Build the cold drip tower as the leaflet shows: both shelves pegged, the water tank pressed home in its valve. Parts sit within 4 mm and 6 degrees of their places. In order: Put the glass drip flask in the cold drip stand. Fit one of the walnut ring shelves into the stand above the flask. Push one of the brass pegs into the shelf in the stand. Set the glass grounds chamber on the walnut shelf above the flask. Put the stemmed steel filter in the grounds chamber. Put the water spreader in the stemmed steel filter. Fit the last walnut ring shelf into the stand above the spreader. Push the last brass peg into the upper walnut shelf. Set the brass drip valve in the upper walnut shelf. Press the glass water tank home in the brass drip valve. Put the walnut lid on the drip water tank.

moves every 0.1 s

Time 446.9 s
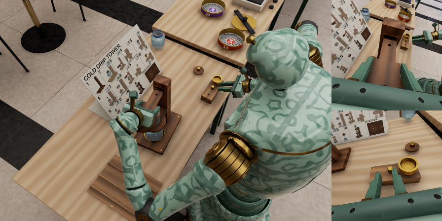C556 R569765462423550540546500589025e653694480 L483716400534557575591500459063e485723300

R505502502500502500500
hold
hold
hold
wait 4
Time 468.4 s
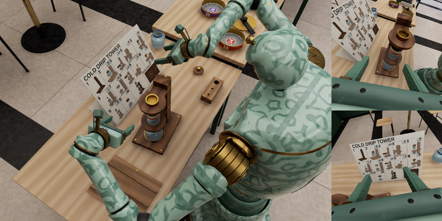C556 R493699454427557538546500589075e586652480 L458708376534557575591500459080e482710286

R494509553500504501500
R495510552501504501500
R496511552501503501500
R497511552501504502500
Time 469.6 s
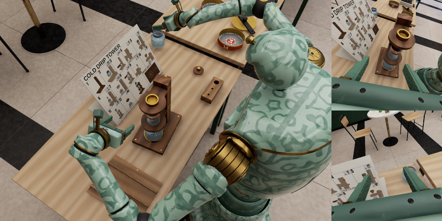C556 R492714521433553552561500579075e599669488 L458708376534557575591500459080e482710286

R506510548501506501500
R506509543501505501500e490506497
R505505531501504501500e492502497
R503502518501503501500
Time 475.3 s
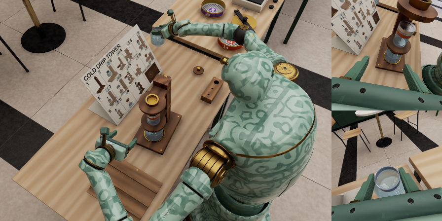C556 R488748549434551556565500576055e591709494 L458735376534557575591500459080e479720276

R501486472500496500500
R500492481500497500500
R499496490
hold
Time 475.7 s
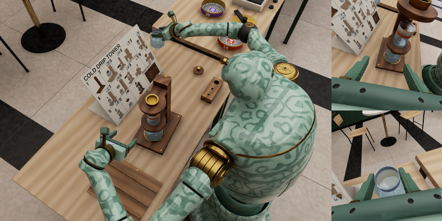C556 R488744540432551553562500579055e595708495 L458735376534557575591500459080e479720276

hold
R501499500
hold
hold
hold
R501499499
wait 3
R501496500 L500498499
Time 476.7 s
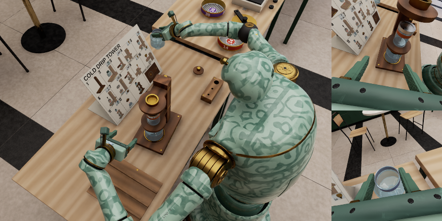C556 R488744540432551553562500579055e596708495 L458735376534557575591500459080e479720276

R501490499e501495497 L501492499500500501500e501490498
R501483499e500489494 L502485499e501479497
R502476499501500501500e499482492 L502479499e501471497
R502473499e500479492 L501475499e500468498
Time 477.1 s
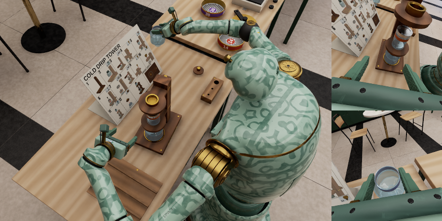C556 R488737540432550553562500579055e596703493 L459729376534557575591501459080e479712275

R500471499e499477492 L500471500e500467498
R500474499e498478492 L500474500e500471499
R501476500e498479492 L501477499501500500500e501476499
R501478500e498479492 L501478499e502480500
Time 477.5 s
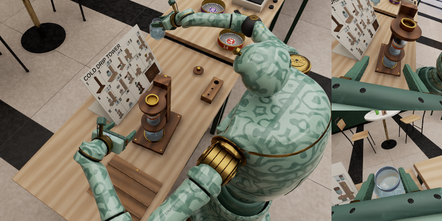C556 R488725540432550553562500579055e595694490 L459717376534557575591501459080e479699274

R501479499e498479492 L500479500e501482501
R500479499e497479492 L500479500e501482502
R500480500e497480492 L501480500e501483502
R501479500e497481492 L500480500e501483502
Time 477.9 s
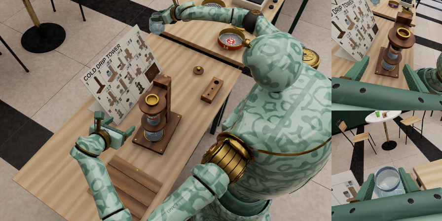C556 R488717540432550553562500579055e594684486 L459708376534557575591501459080e480691275

R501478499e497481492 L500479500e501482503
R500478500e496480491 L500478500499500500500e501481503
R500482500e495481491 L500481500e501481502
R500489500e495486491 L500488500e502483501
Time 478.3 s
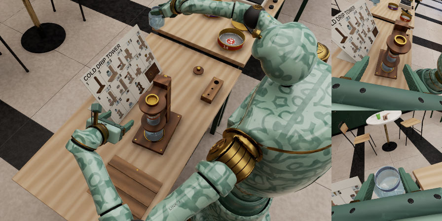C556 R488708540432550553562500579055e592676482 L458699376534557575591500459080e480683276

R500495500500500499500e496495494 L500495500e501490500
R500499499
R500500500500500500500
hold
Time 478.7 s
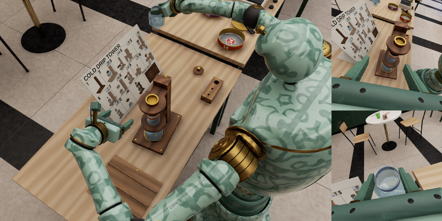C556 R488708540432551553562500579055e591675481 L458699376534558575591500459080e480681276

hold
R500495493500499500500
R498492484500497500500
R497486471500495500500
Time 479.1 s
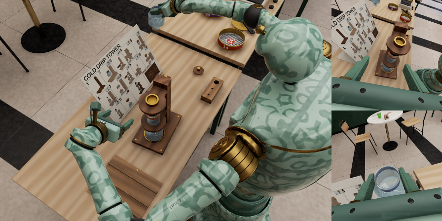C556 R487706537431551552560500580055e592675482 L458698376534557575591500459080e480681276

R496482460500493501500
R495479452500491500500
R494478448500491500500
R494477447500491500500
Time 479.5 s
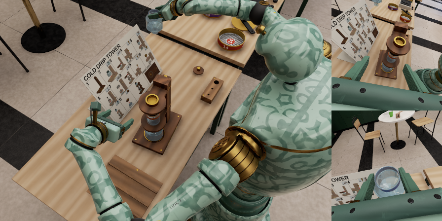C556 R485698518425550544550500586055e598673484 L458698376534557575591500459080e480681276

R495477447500491500500
R496477447499492500500
R497478447499493500500
R497479446500493500500
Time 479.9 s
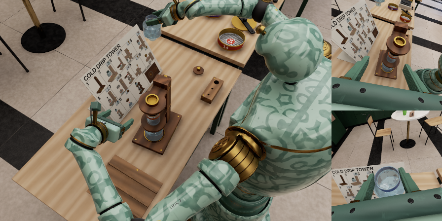C556 R483689495421551534540500592055e598669484 L458698376534557575591500459080e480681276

R498479446500493500500
R499480446500493500500
R500480446500494501500
R501482446500494501500
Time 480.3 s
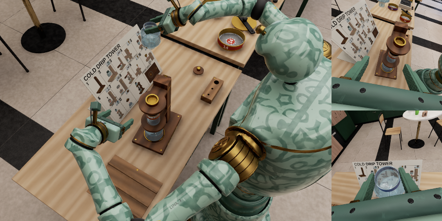C556 R482680472418550527531500595055e593665483 L458698376534557575591500459080e480681276

R502483445500494500500
R504485445500495500500
R505486446500495500500
R506489445500495500500
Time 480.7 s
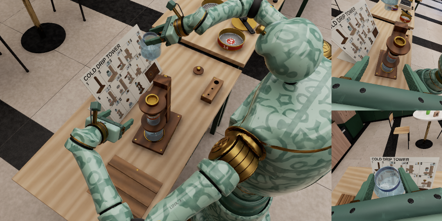C556 R483674448416550520523500597055e586661479 L458698376534557575591500459080e480681276

R508491445500495500500
R510495445500495500500
R511498445500495500500
R513504446500495500500
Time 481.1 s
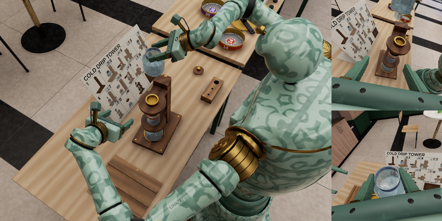C556 R487672424415550514516500599055e576656473 L458698376534558575591500459080e480681276

R515508448500495500500
R516512452500494500500
R516515458500494500500
R513513470500496500500
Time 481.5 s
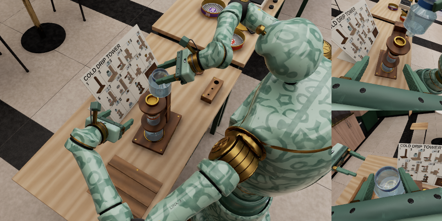C556 R493677403414550507508500600055e567656466 L458698376534557575591500459080e480681276

R508509482500497500500
R504504491
hold
hold
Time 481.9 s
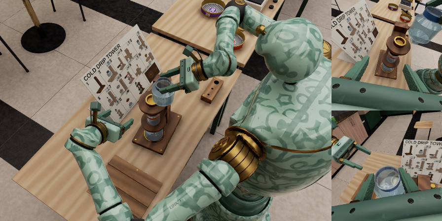C556 R495680398414550505506500600055e565656463 L458698376534557575591500459080e480681276

hold
hold
R494499504
R487500507
R481501510
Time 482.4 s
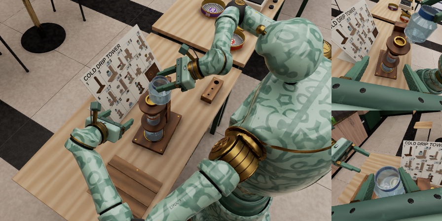C556 R491680400414550505506500600055e565657464 L458698376534557575591500459080e480681276

R479503512
R483506510
R488509507
R494508503
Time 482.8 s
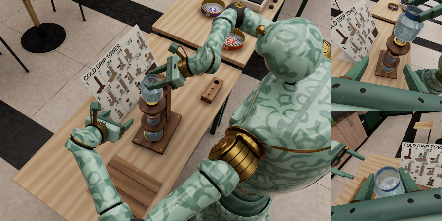C556 R484682404414550505506500600055e566661464 L458698376534558575591500459080e480681276

R499507501
R501507500
R502507500
R501506500
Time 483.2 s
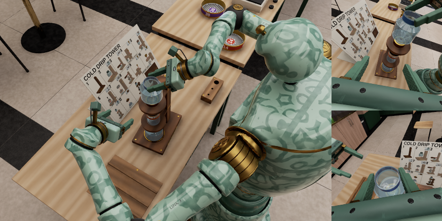C556 R484686404414550505506500600055e566663465 L458698376534557575591500459080e480680276

R501504500
hold
hold
hold
R500505500
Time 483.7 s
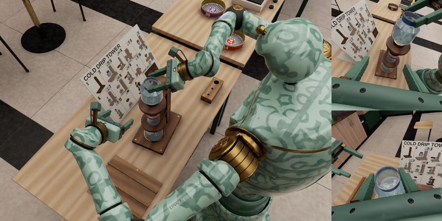C556 R484687404413550505506500600055e566664465 L458698376534557575591500459080e480681276

R500507500
R501510500
R501511500
R500512501
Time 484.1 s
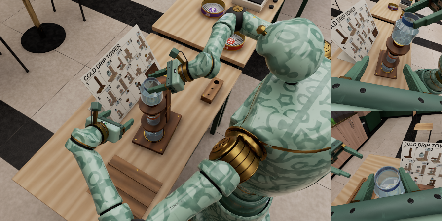C556 R484687404412548505505500600055e566665465 L459698375534557575591500459080e480680276

R500513501
hold
R501512502499501496500
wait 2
R501508501
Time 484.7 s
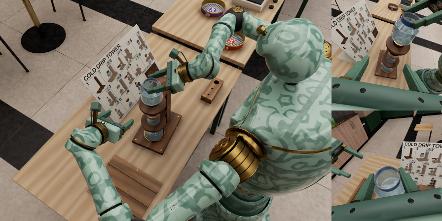C556 R483687404412547505505500600055e566665465 L459698375534557575591500459080e480681276

R501504501
R501501500
R501499500500501497514
hold
